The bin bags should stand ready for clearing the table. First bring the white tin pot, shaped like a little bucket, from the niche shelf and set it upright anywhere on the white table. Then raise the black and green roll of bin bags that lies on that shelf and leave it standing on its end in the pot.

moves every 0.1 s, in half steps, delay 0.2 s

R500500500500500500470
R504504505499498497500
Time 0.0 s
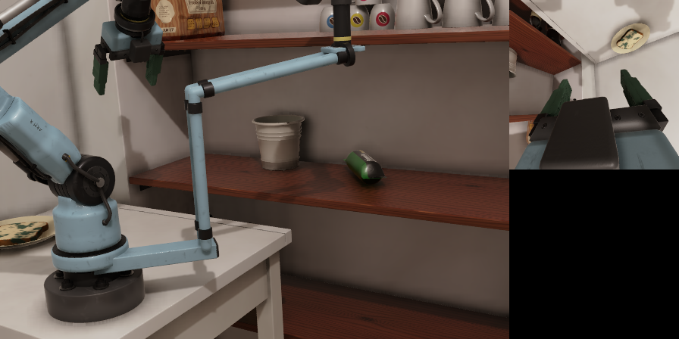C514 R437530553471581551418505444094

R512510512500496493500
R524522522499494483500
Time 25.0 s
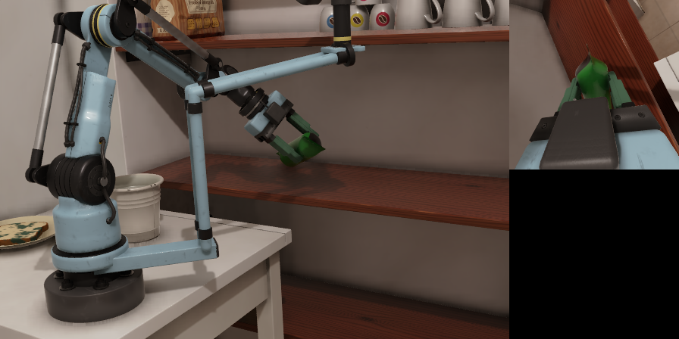C514 R522571582573568501441564451052

R417464495475482480500
R417462495475480480500
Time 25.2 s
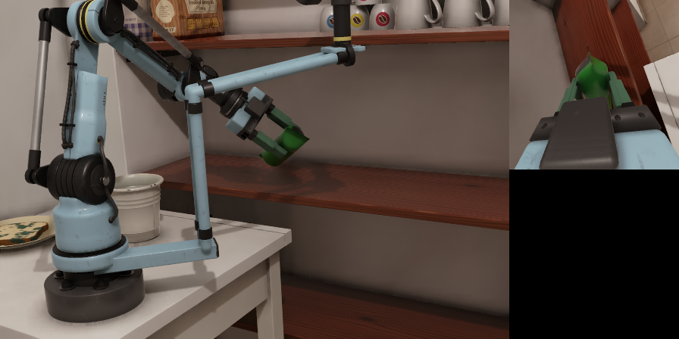C514 R513567581578563500450562440052

R419462496474480482500
R419462496474480482500
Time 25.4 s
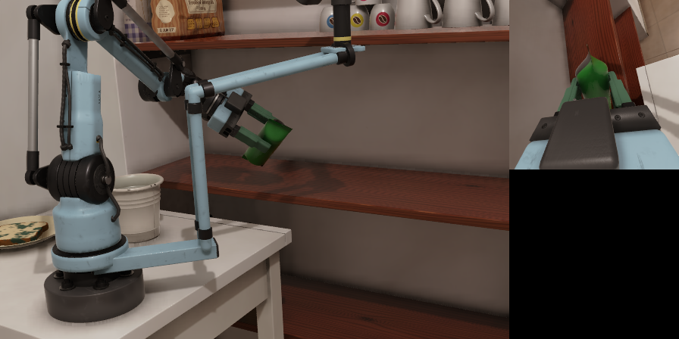C514 R504563580583556500459560431052

R417462495475480483500
R417462495476480481500
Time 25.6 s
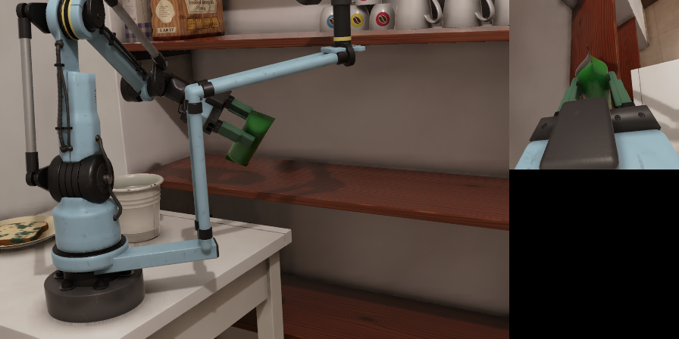C514 R498560580585552501466557425052

R417464495475480480500
R416464496475480480500
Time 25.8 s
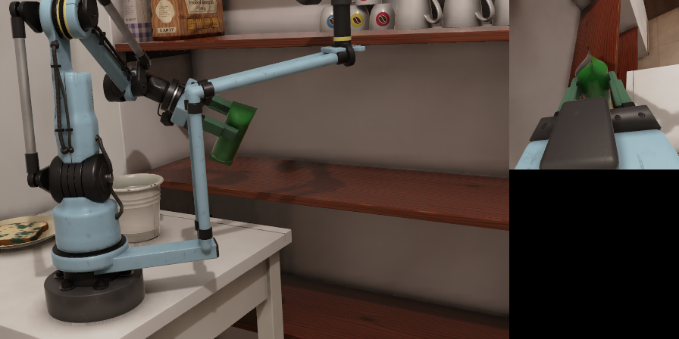C514 R487556579589545504478550416052

R416464496474482482500
R416466496474482482500
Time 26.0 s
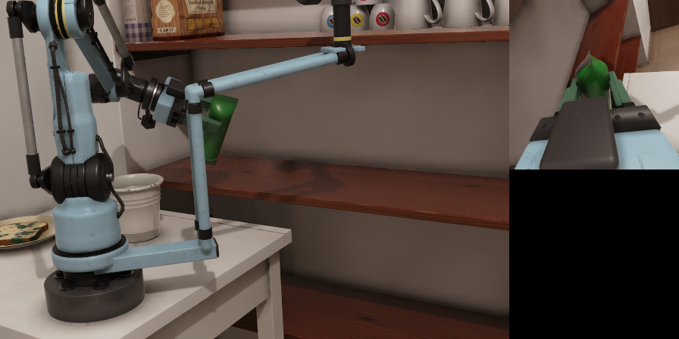C514 R478552578592539507488543411052

R417472495475480480500
R414476495475480480500
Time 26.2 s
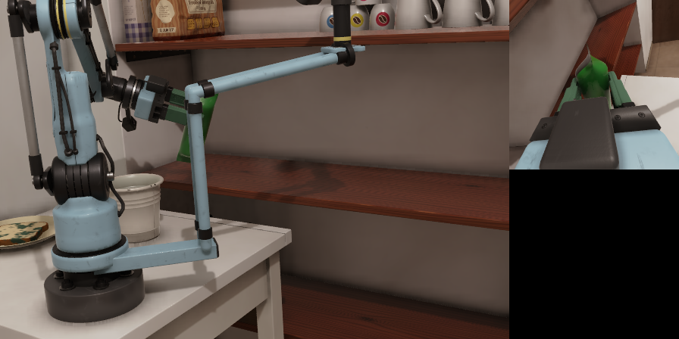C514 R471549578593535509495537407052

R414482495475480480500
R416486496474480482500
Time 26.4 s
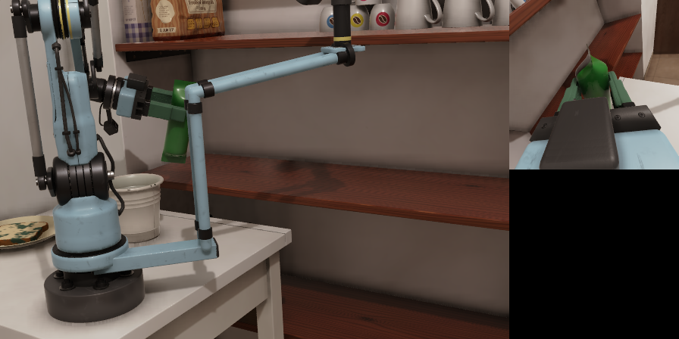C514 R460545577595527514507526404052

R419492496475482483500
R423498496477484484500
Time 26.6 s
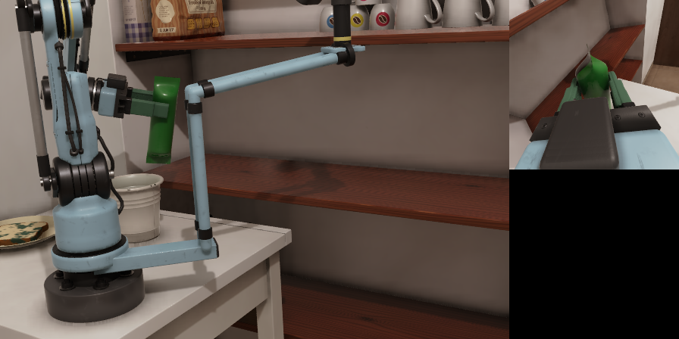C514 R451544576596522519516516403052

R440502499482486487500
R461504500487490490500
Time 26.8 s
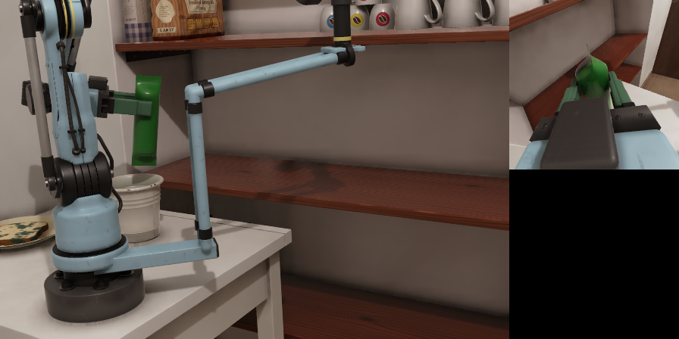C514 R442543576595518524523507403052

R481502500
hold
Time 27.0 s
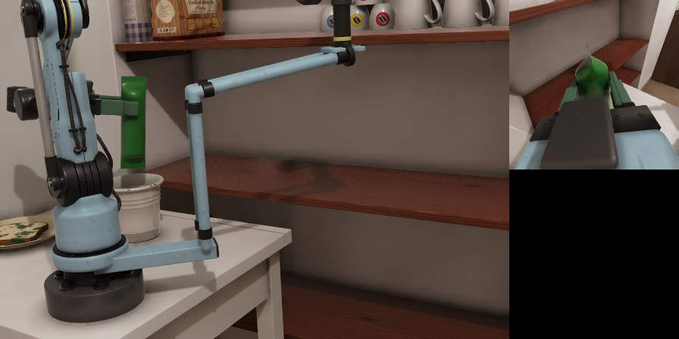C514 R436543575595515527528500404052

hold
hold
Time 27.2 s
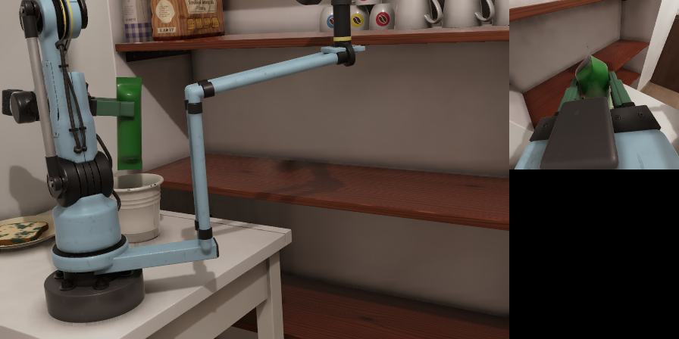C514 R435543575595514528529498404052

R500512500
R500530500
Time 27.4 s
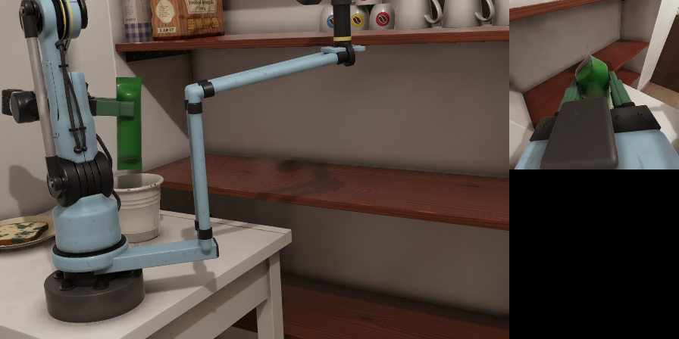C514 R435543575595514528529498404052

R501554503
R500572504
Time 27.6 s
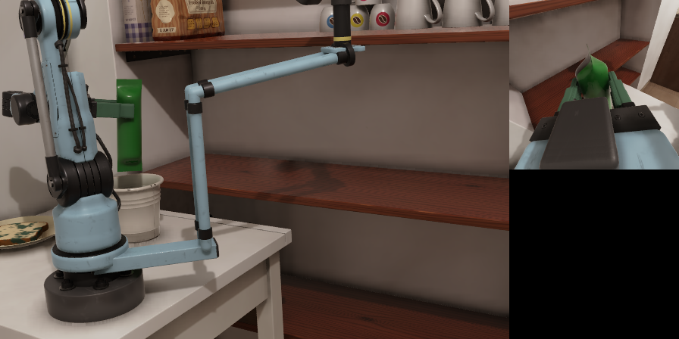C514 R435545575595514528528498404052

R502586504
R502590504499500502500
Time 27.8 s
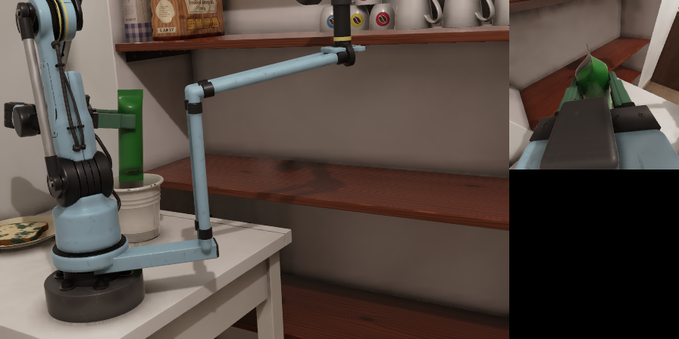C514 R435552576595514528528498404052

R501582503
R499572502
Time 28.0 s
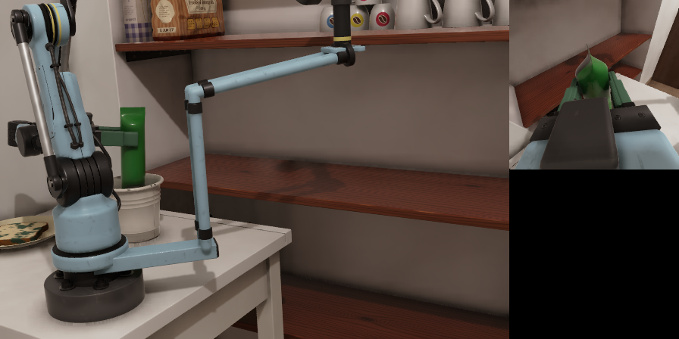C514 R435561576595514528528498404052

R499554502
R499538502
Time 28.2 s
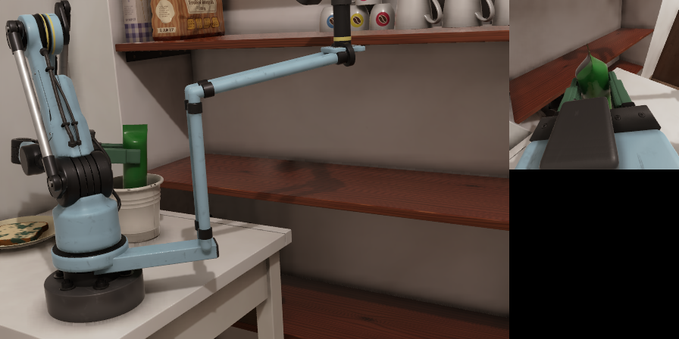C514 R435568576595514528529498404052

R500524500
R500514500
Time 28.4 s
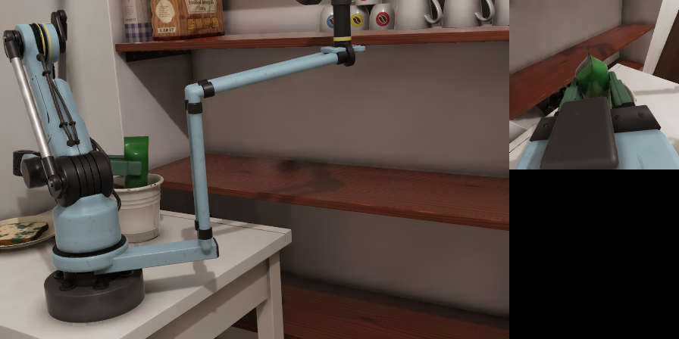C514 R435575576595515528529498404052

hold
hold
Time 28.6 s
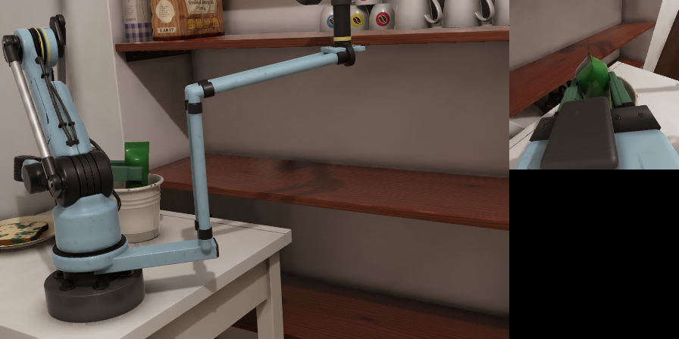C514 R435577576595515528528498404052

hold
R500500500500500500512
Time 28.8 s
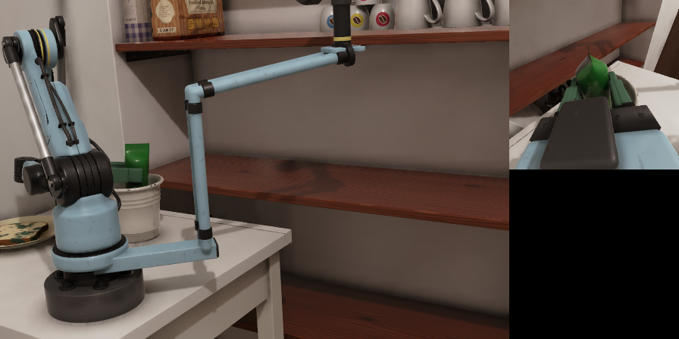C514 R435578576595515528528498404052

hold
hold
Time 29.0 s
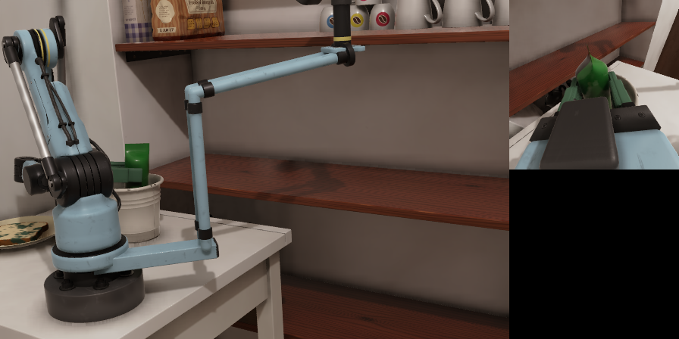C514 R435578576595515528528498404052

hold
hold
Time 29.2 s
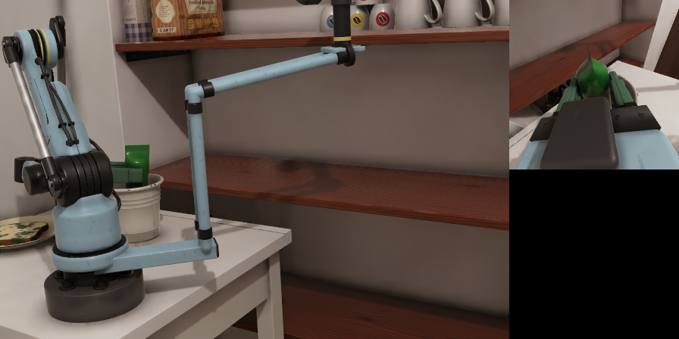C514 R435578576595515528528498404063

hold
R498496499
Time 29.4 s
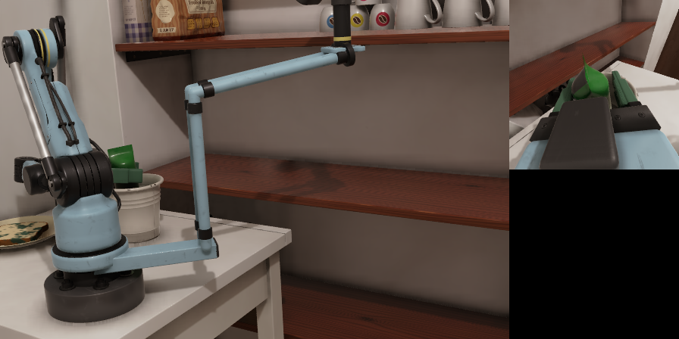C514 R435578576595515528528498404064

R492490498
R481480496
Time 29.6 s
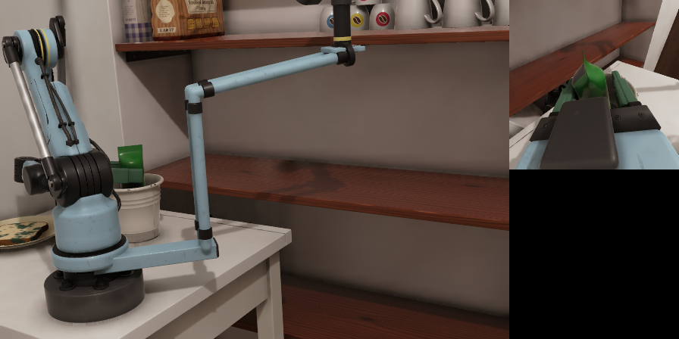C514 R435578576595515528528498404064

R472466493500498500500
R463446492500496500500
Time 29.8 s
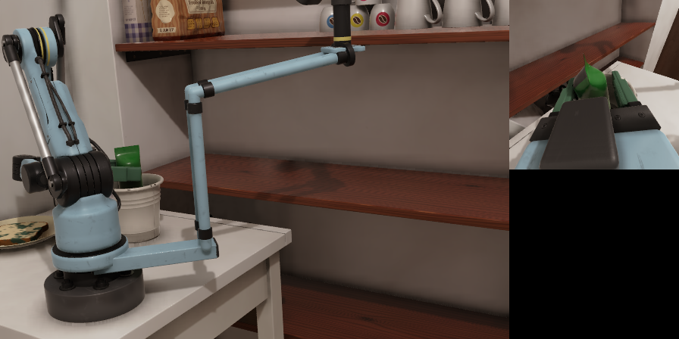C514 R434576576595515528528498404064

R458428496500492500500
R458414500501490498500
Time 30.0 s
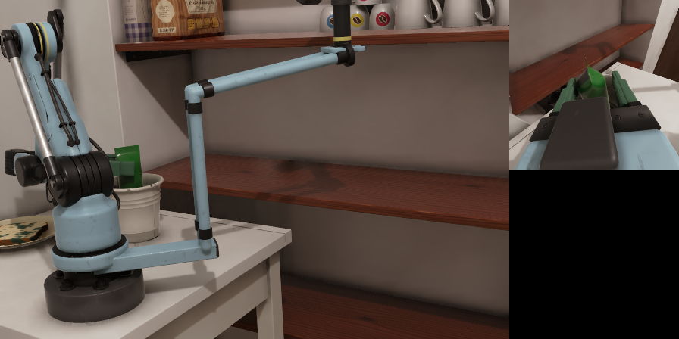C514 R431572575595515529529498404064

R459406503501488498500
R463414504501488498500
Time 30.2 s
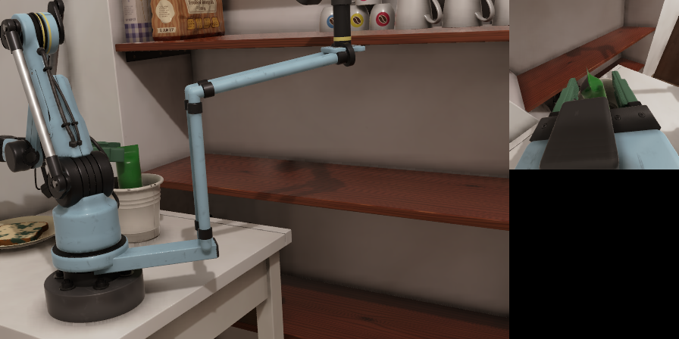C514 R426564575594516532532498405064

R473432502500490500500
R485460502498494499500
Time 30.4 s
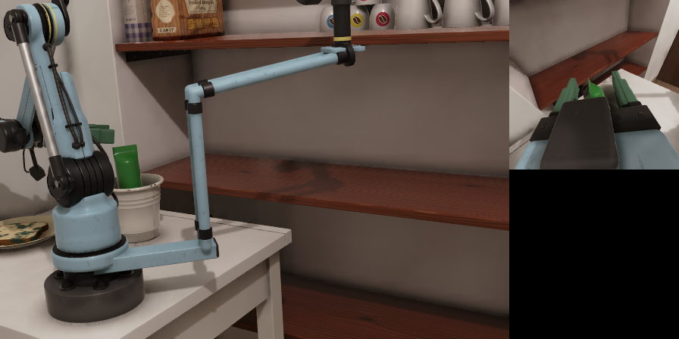C514 R422554575592515536536498407064

R492482502
hold
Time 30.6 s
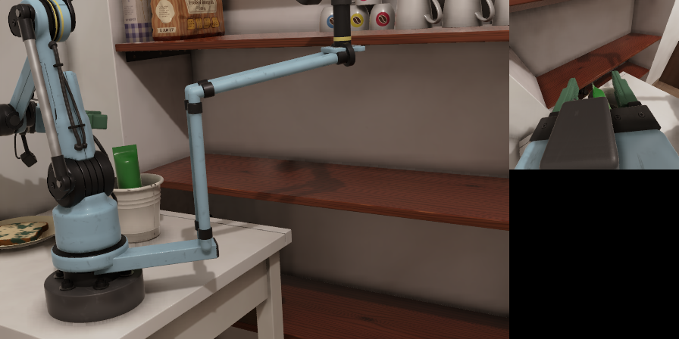C514 R419548575591516539539498408064

R500500500501500498500
hold
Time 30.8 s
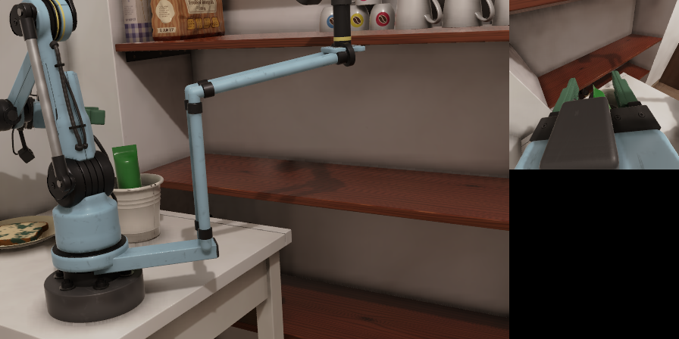C514 R419547575591516539540497408064

hold
hold
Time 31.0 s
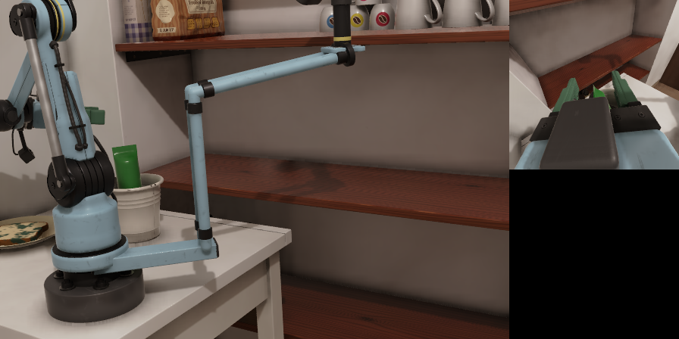C514 R419547575591515539540497408064

hold
hold
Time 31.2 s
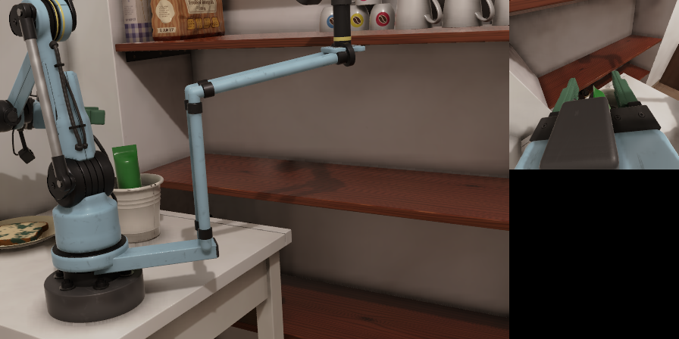C514 R419547575591515539540497408064

hold
hold
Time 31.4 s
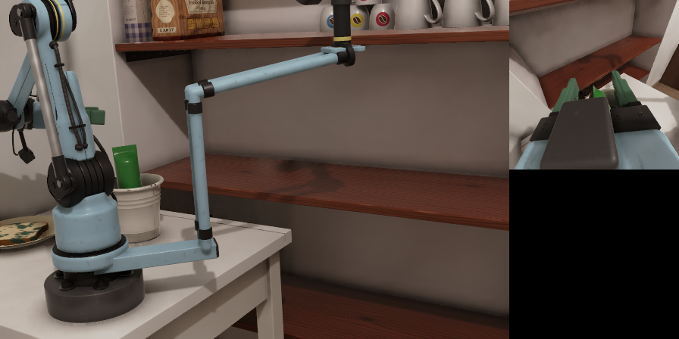C514 R419547575591515539540497408064

hold
hold
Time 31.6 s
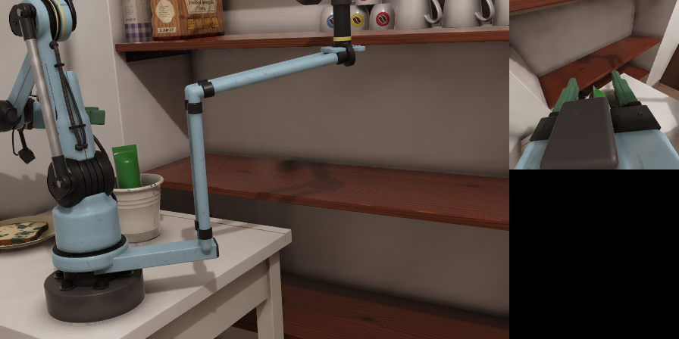C514 R419547575591515539540497408064

hold
hold
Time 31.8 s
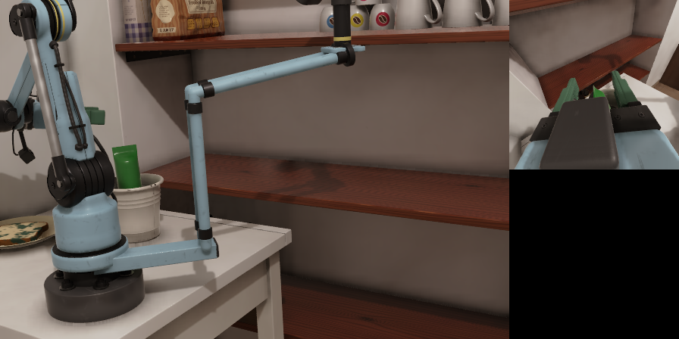C514 R419547575591515539540497408064

hold
hold
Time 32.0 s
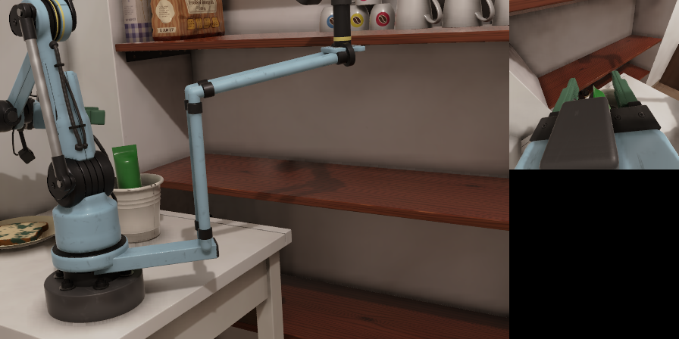C514 R419547575591515539540497408064

hold
hold
